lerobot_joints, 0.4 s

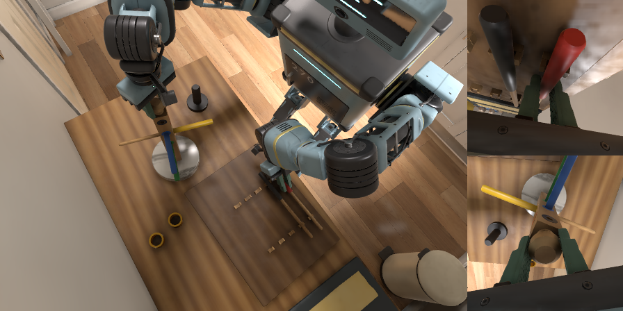R joints 137 23 -87 66 -74 109 -53, 563 -162 348, 1 2 -100, 98 18 2, 35. L joints 134 1 -134 118 -83 83 11, 357 160 26, 10 64 -76, -99 10 -5, 14. Torso joints 436. Base. Camera 692 192 925, -29 -24 -93, -73 68 5
{"right_j1.pos": 137.4, "right_j2.pos": 23.0, "right_j3.pos": -86.7, "right_j4.pos": 66.3, "right_j5.pos": -73.8, "right_j6.pos": 109.0, "right_j7.pos": -53.2, "right_grip.pos": 32, "left_j1.pos": 134.0, "left_j2.pos": 1.0, "left_j3.pos": -133.6, "left_j4.pos": 118.1, "left_j5.pos": -83.1, "left_j6.pos": 83.0, "left_j7.pos": 10.6, "left_grip.pos": 12, "t1.pos": 436.0, "forward.pos": 0.0, "left.pos": 0.0, "turn_left.pos": 0.0}

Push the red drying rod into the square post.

{"right_j1.pos": 137.4, "right_j2.pos": 23.0, "right_j3.pos": -86.7, "right_j4.pos": 66.4, "right_j5.pos": -73.7, "right_j6.pos": 109.1, "right_j7.pos": -53.1, "right_grip.pos": 23, "left_j1.pos": 138.5, "left_j2.pos": 2.0, "left_j3.pos": -131.7, "left_j4.pos": 122.2, "left_j5.pos": -83.7, "left_j6.pos": 83.8, "left_j7.pos": 14.1, "left_grip.pos": 0, "t1.pos": 436.0, "forward.pos": 0.0, "left.pos": 0.0, "turn_left.pos": 0.0}
